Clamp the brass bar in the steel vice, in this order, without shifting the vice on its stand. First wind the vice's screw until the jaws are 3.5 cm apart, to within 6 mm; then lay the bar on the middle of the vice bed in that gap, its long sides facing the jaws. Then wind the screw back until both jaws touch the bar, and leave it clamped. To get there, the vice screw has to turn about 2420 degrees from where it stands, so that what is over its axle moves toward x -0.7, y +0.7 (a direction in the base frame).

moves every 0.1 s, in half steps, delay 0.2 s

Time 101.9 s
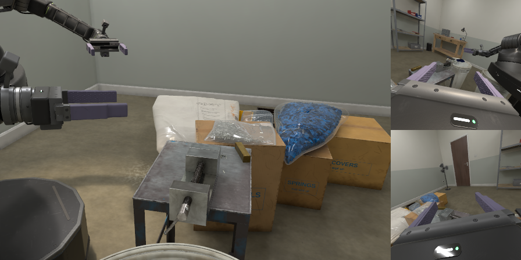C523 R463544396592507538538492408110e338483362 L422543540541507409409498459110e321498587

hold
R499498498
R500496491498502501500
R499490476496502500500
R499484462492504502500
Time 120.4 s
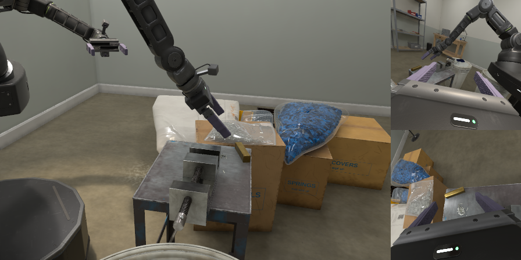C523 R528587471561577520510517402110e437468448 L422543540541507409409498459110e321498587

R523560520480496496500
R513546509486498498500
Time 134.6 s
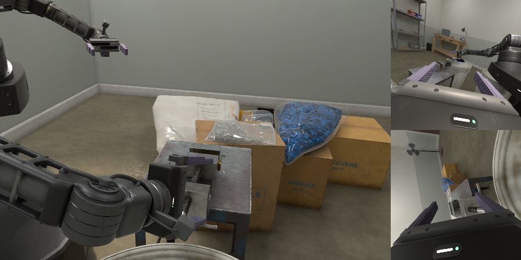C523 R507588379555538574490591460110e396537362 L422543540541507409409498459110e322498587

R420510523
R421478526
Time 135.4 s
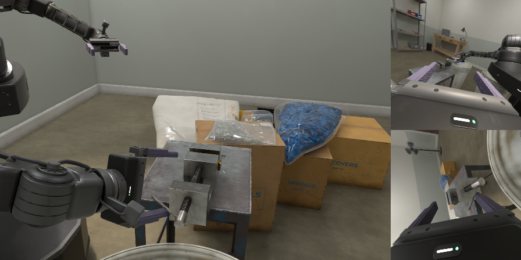C523 R489580386556539573490591459110e373532356 L422543540541507409409498459110e321498587

R509492496
hold
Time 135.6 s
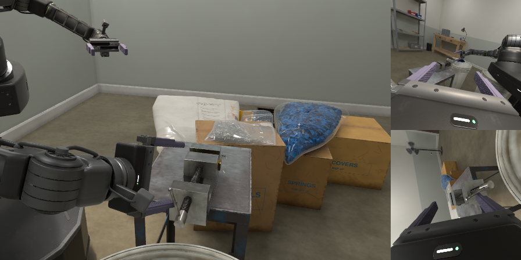C523 R494578385555539574490591460110e376531356 L422543540541507409409498459110e321498587

hold
hold
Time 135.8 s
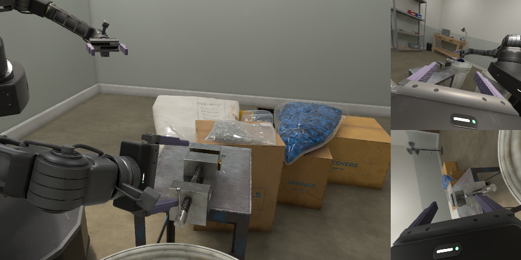C523 R494577385555539574490591460110e377532356 L422543540541507409409498459110e321498587

R503498496
R506498495
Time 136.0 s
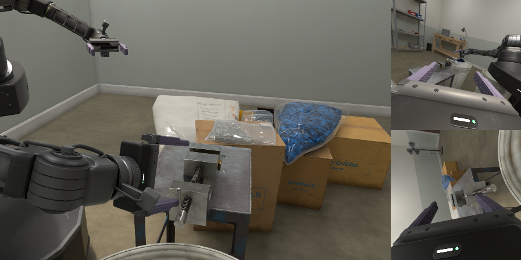C523 R494577385556539574490591460110e377532356 L422543540541507409409498459110e321498587

R508496494
R508494494
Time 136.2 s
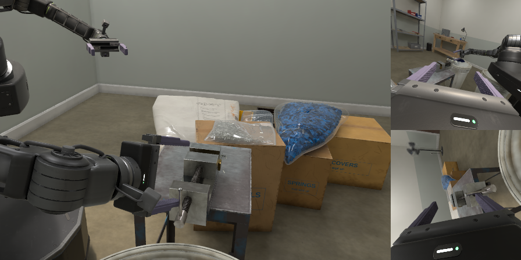C523 R494577385555539574490591460110e377532356 L422543540541507409409498459110e321498587

R508494494497502499500
R508492494
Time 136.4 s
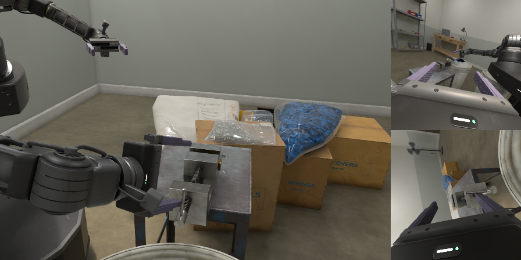C523 R495577385555539574490591460110e379532356 L422543540541507409409498459110e321498587

R508494494
R508498494
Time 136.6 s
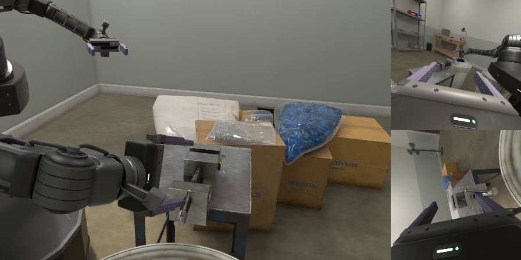C523 R497577384556539573489591460110e379531356 L422543540541507409409498459110e321498587

R508500494
R508500494
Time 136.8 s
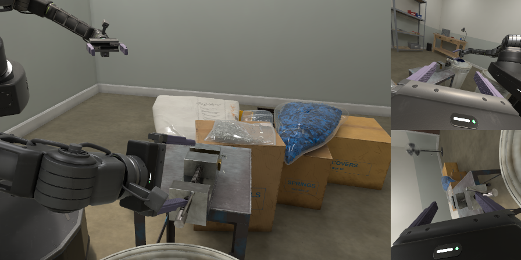C523 R498577384556539573489591460110e380531356 L422543540541507409409498459110e321498587

R507502492
R510502493
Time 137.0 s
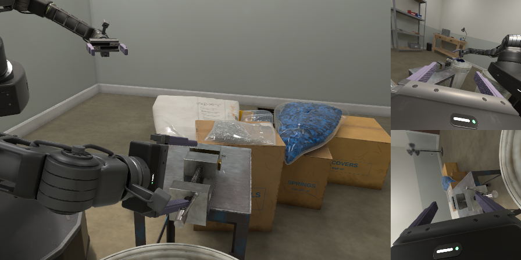C523 R498577384556539573489591460110e381531357 L422543540541507409409498459110e321498587

R500498500500500500500
R497498499499500498500
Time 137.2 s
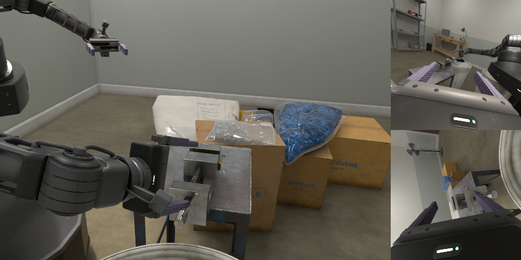C523 R498577383555539574488591460110e382531357 L422543540541507409409498459110e321498587

hold
hold
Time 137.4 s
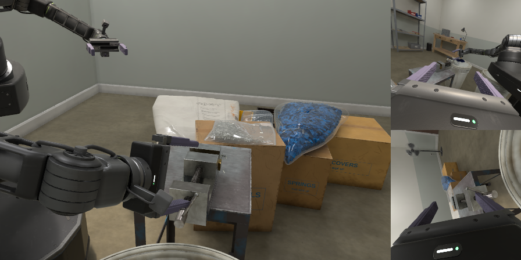C523 R498577384555539574488591461110e382531357 L422543540541507409409498459110e321498587

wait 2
R489490488496502496500
R479482477
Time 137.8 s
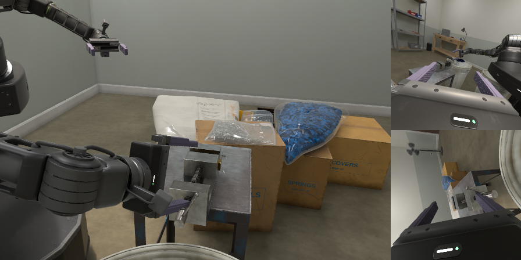C523 R498577384555539574489591461110e382531357 L422543540541507409409498459110e321498587

R471476465
R468472463497500499500
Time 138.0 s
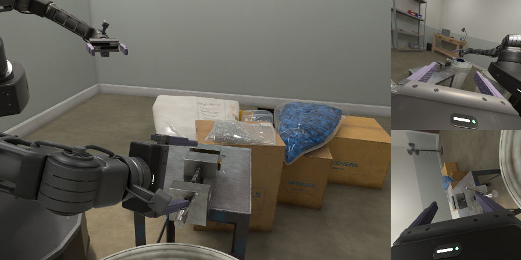C523 R496575381557539573490591459110e379530356 L422543540541507409409498459110e321498587

R463464454
R461458446
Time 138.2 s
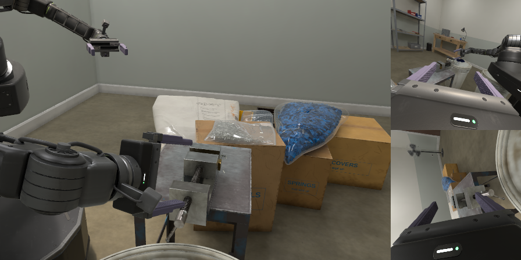C523 R494573378557539572490591459110e376528355 L422543540541507409409498459110e322498587

R460454442
R463452445e487500500
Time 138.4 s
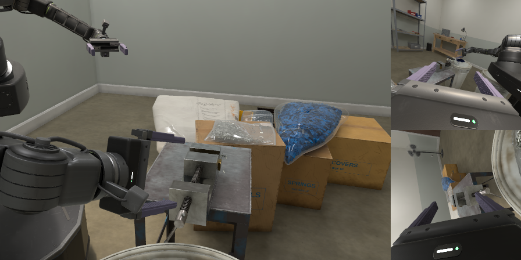C523 R488568371557540572490590458110e373526354 L422543540541507409409498459110e321498587

R468456449e493516504
R470462454e499512503
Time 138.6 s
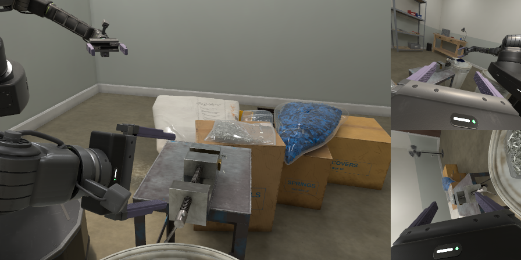C523 R485564366557540572490590458110e371525354 L422543540541507409409498459110e321498587

R478468464
R487476475
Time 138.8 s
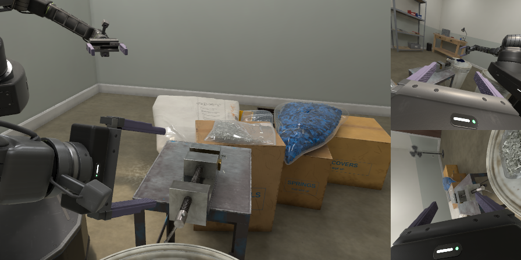C523 R482560360557540572490590458110e371526354 L422543540541507409409498459110e321498587

R495486487
hold
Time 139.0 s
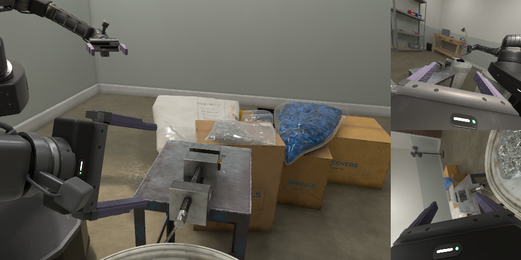C523 R480556356557540572490590458110e371525354 L422543540541507409409498459110e321498587

hold
hold
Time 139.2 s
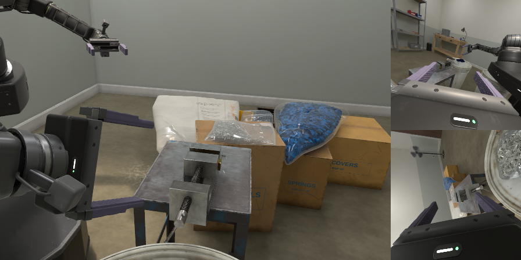C523 R480555356557540572490590458110e371525354 L422543540541507409409498459110e321498587

hold
hold
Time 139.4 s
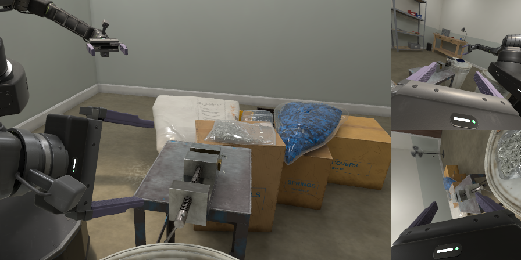C523 R480555356557540572490590458110e372525354 L422543540541507409409498459110e322498587

hold
hold
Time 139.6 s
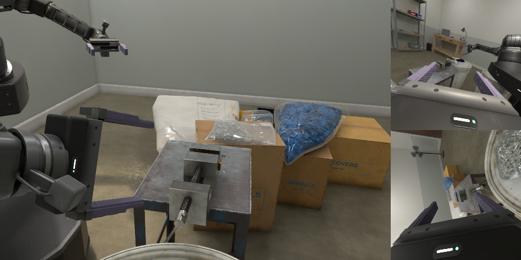C523 R480555356557540572490590458110e372525354 L422543540541507409409498459110e322498587

hold
hold
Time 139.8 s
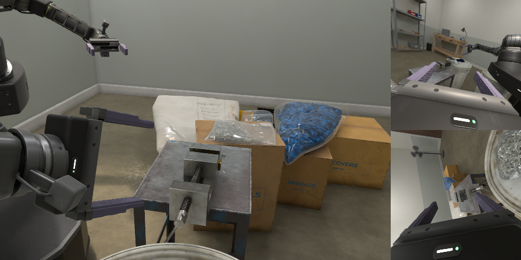C523 R480555356557540572490590458110e372525354 L422543540541507409409498459110e321498587

hold
hold
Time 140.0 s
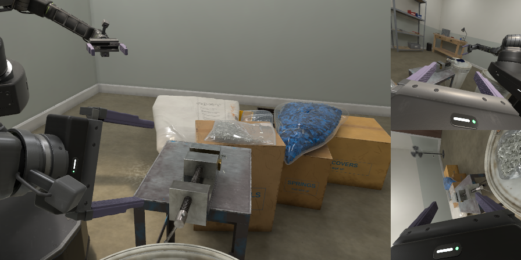C523 R480555356557540572490590458110e371525354 L422543540541507409409498459110e321498587

done
